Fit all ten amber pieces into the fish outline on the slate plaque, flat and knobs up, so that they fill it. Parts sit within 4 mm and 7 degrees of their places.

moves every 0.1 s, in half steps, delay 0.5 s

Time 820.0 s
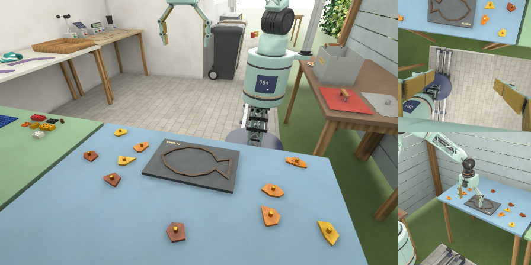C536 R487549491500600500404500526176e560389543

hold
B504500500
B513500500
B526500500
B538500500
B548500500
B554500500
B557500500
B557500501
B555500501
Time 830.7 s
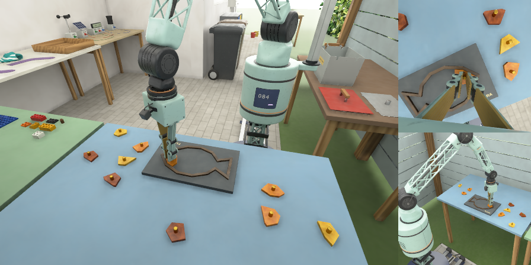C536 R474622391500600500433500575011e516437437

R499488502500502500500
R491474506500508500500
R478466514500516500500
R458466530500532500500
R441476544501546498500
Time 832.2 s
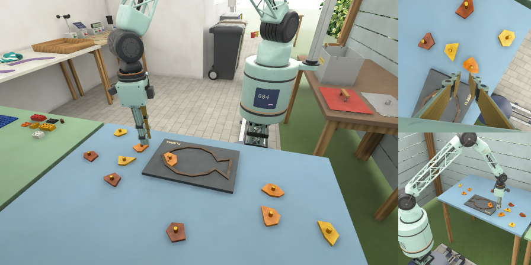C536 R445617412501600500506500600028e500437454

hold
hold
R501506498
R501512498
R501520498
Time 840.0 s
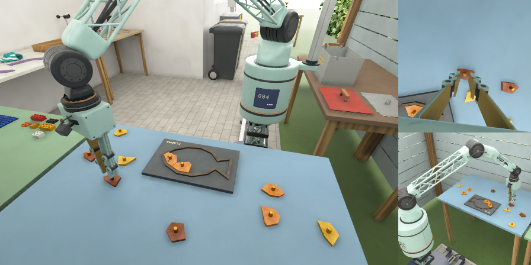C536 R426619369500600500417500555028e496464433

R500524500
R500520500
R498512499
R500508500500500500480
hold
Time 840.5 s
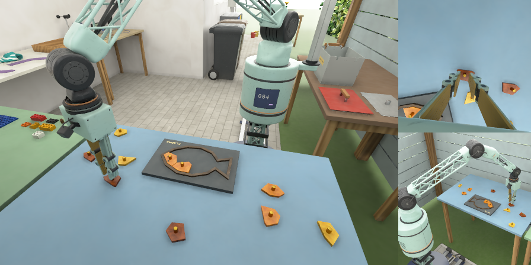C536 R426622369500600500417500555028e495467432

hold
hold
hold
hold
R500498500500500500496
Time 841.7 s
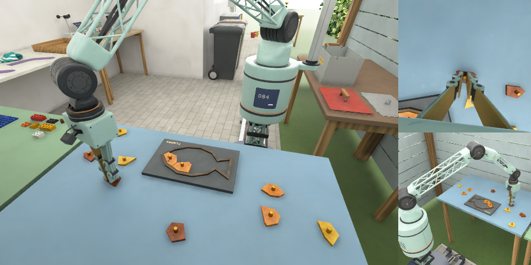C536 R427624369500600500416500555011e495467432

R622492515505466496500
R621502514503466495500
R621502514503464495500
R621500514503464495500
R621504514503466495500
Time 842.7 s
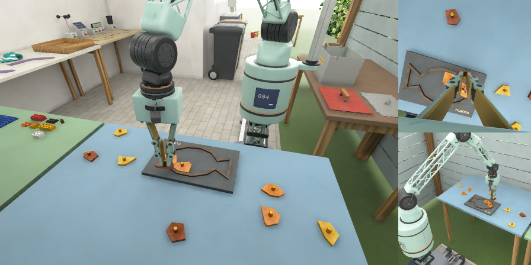C536 R483613376498600499400498501011e527433432

R507508500
hold
hold
hold
R499504502
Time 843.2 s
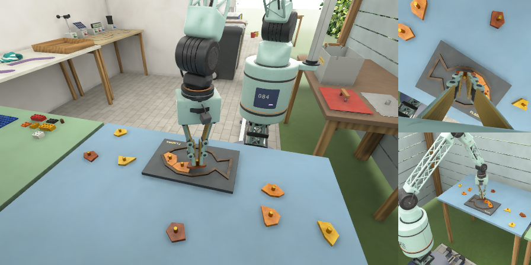C536 R502617378499600500401499483011e535431428

R501508503
R502514501
R500516500
R498516499
R498512499
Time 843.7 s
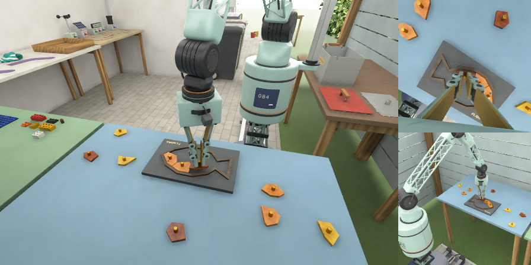C536 R502617378500600500401500483011e534431428

R498508496
R496506495
R498504496
R498504499500498500517
hold
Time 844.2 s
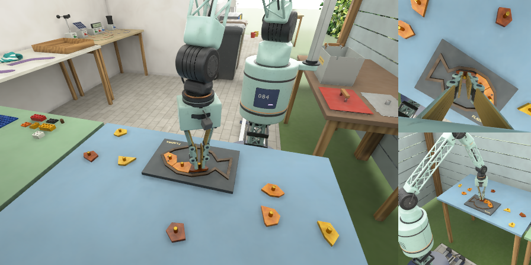C536 R502621378500600500401500483011e533434426

hold
hold
hold
hold
hold
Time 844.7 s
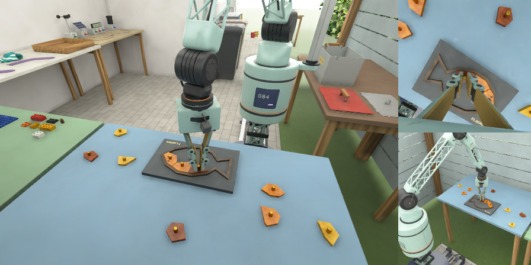C536 R501622377500600500402500482011e533435426

R500496500
R500488500
R494474501
R486464503
R460466509500502500500
R432474514
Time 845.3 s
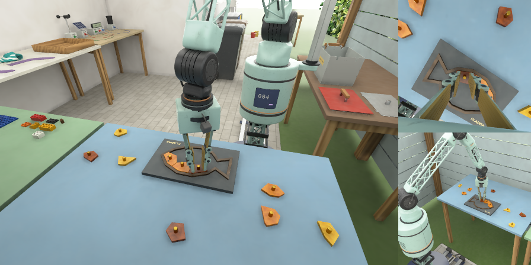C536 R501622377500600500402500482028e533435426

R404486520
R387494525
R378500526
R376502527501502503500
R376502527
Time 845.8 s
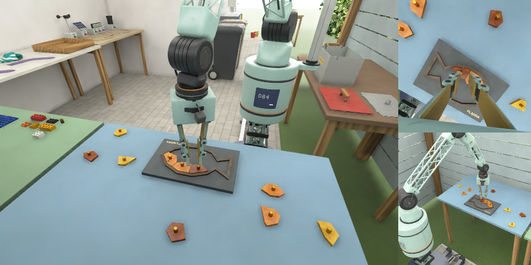C536 R492614379500600500401500483028e530431431

R376506527
R378510526499502504500
R384516525
R401520522
R425518514
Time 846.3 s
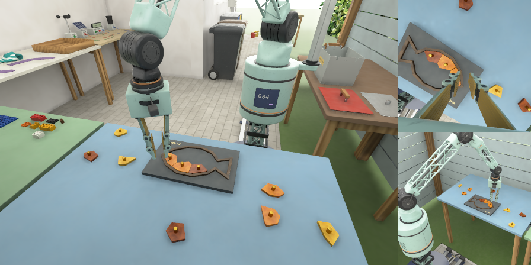C536 R456614387502600500401502484028e512438439

R457512507
R482506505
R497504501
hold
R501500498
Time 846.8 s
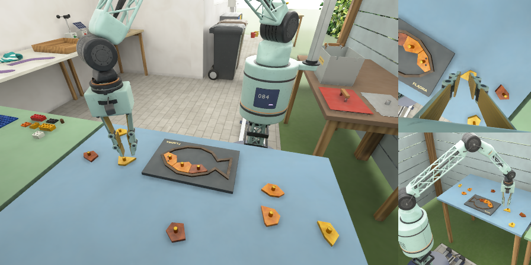C536 R430618392502600500401502485028e495450445

hold
R500500500
R500506500
R500512500
R503520499
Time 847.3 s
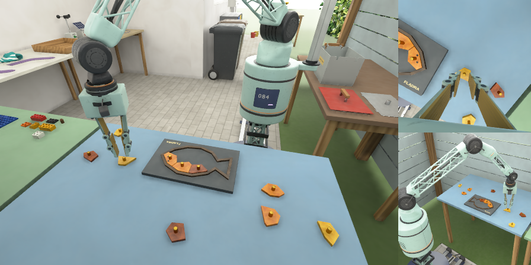C536 R429618393500600500401500484028e495451445

R503524499
R500524500
R500520500
R500512500
R500508500500500500480
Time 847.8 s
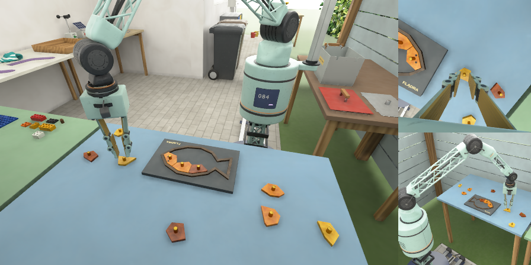C536 R429621393500600500401500485028e494452445

hold
hold
hold
hold
hold
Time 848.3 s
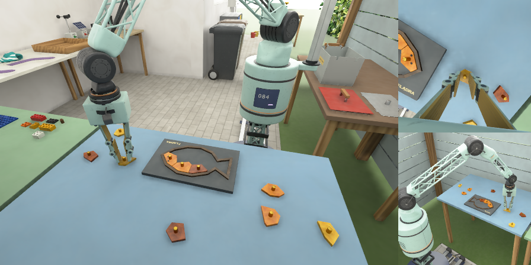C536 R429626393500600500401500485028e493455443

hold
R503494499500502500496
R508482498500506500500
R528462497500516500500
R552446494500526500504
R583446491500540500500
R606460487501554498500
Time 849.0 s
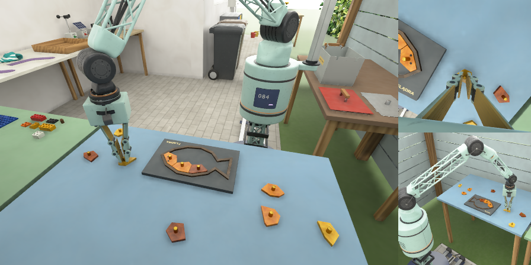C536 R430626393500600500401500485011e493455444

R617478485502560497500
R618492486503560495500
R618500486502560494500
R620500487501562496500
R620500487501562496500
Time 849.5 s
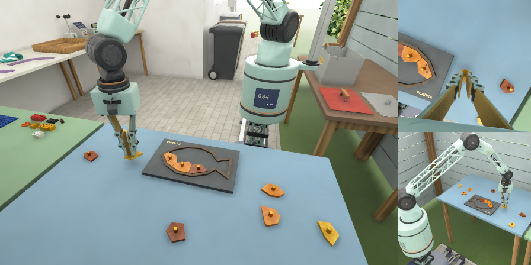C536 R444615391498600499401498511011e506440444

R619502484501560496500
R619504484501560496500
R619504484501562496500
R618508486501562496500
R613516487499558494500
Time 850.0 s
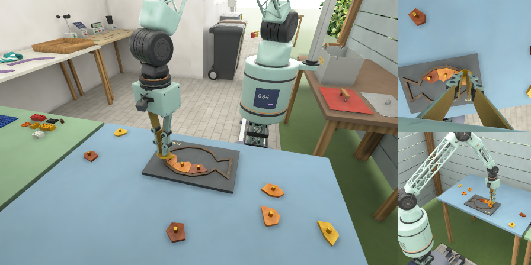C536 R476612387498600500424499565011e524430438

R594518489498548496500
R572516491499536497500
R542512495501522496500
R517506497501510496500
R503502499
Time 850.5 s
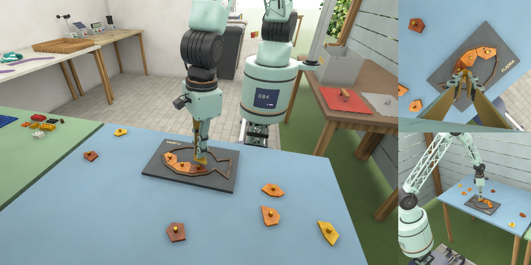C536 R512614383498600500478500597011e541425430

hold
hold
R501500498
hold
hold
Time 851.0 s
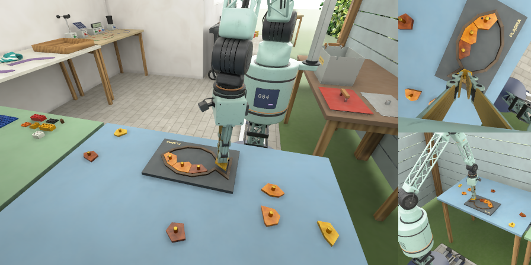C536 R522617382499600500497500600011e547426427

R502502501
R502506501
R503510499
R502510501
R502510501
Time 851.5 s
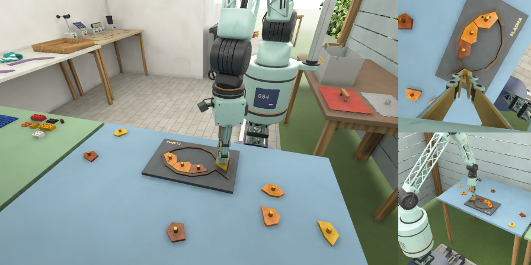C536 R523617382500600500496500600011e546426426

R500512500
R500512500
R500510500
R500508500
R500508500
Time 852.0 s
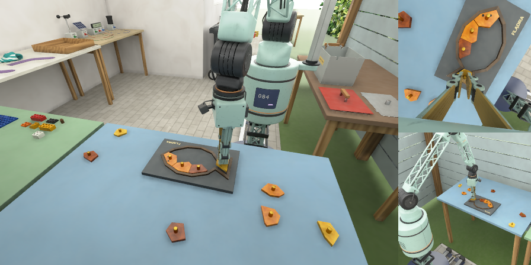C536 R523619382500600500496500600011e546427425

R500504500
hold
hold
R500502500500500500517
hold
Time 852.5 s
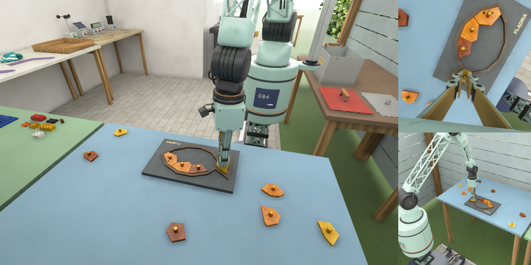C536 R523622382500600500496500600011e545429424

hold
hold
hold
hold
R500496500
R500492500
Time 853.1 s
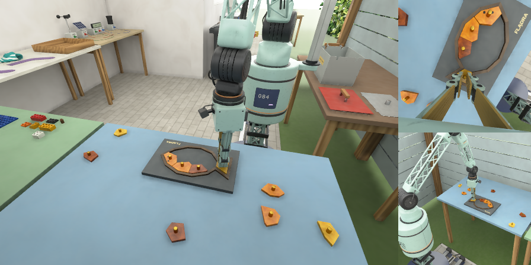C536 R523622382500600500496500600028e545430423

R506482495
R517470490
R537464477
R560468461
R579482447
R589494440
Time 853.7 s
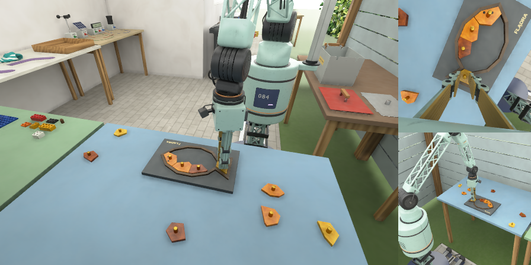C536 R523621382500600500496500600028e546428424

R595506439
R596514437
R586518445499498497500
R568520457
R546516471
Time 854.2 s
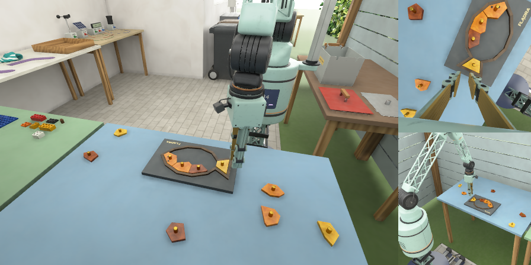C536 R541614370499600500496500600028e561425421

R525508485
R508504496497500498500
hold
hold
R498500499
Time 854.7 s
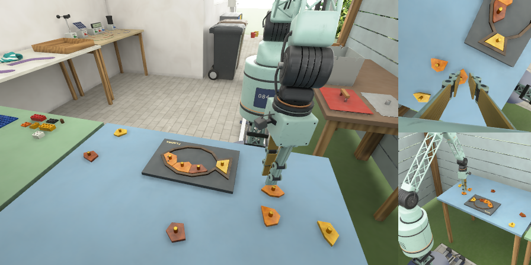C536 R560618358499600502496498600028e575430412

hold
R500504500
R500508500
R500516500
R502522501
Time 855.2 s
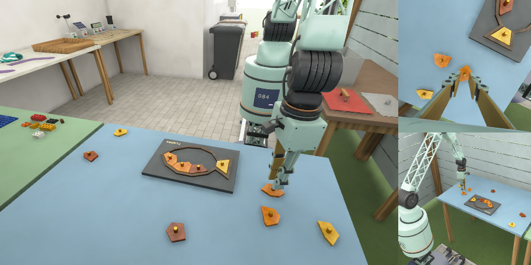C536 R562618356500600500496500600028e575430411

R502524501
R500522500
R500516500
R500512500
R500506500500500500480
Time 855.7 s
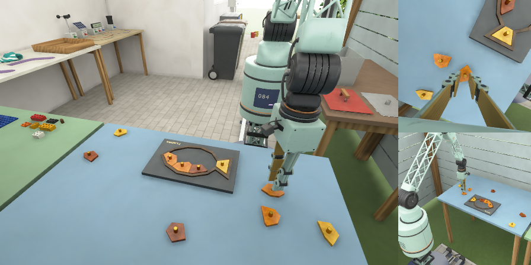C536 R562622356500600500496500600028e575433410

hold
hold
hold
hold
hold
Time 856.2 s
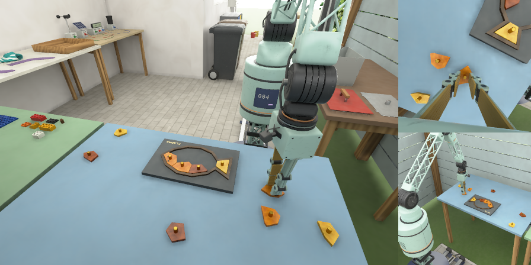C536 R563626356500600500496500600028e574436407

R500496500500498500496
R497488501
R484472509500488500500
R467454521500472500500
R447448532498458499500
R433456539501446498500
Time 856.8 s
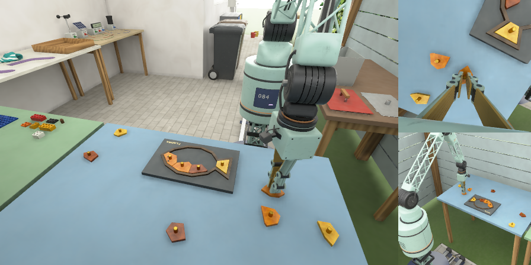C536 R562625356500600500495500600011e574435407

R423470542503438499500
R419484544503436502500
R421496545502436501500
R421502545501436503500
R419502544501436503500
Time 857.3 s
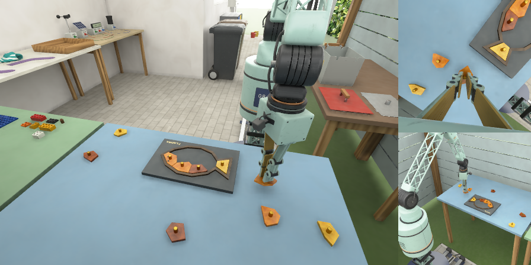C536 R552615363500600499465501594011e568426417

R422502544502436504500
R422508544502436504500
R426514542501438503500
R439516533501452503500
R460516524501468503500
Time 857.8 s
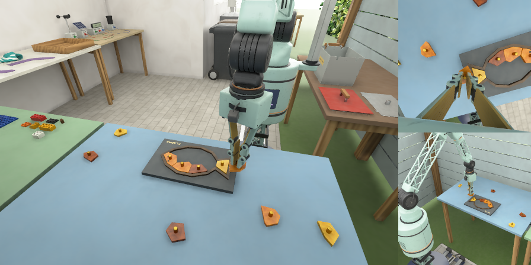C536 R527613376501600499414502550011e552424426

R479510513502482504500
R495506504
hold
hold
R500500500
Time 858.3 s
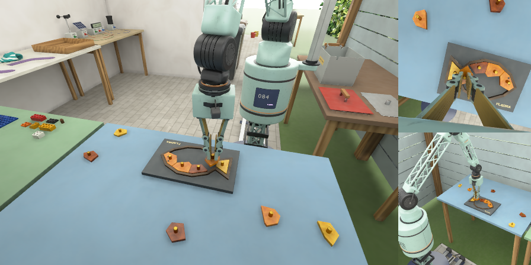C536 R512617385501600499400501508011e539426430

hold
hold
R500504500
R499508502500498500500
R499512502
